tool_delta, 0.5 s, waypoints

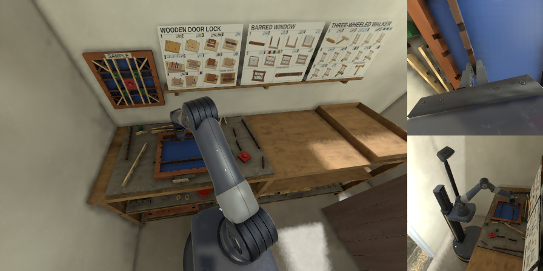R -140 695 601, 0 99 14, 14 14 -98, 9. Base. Head -8 48. Camera 769, 0 74 67, 100 0 0

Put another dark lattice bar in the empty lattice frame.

R502499501500500500491 B500500499
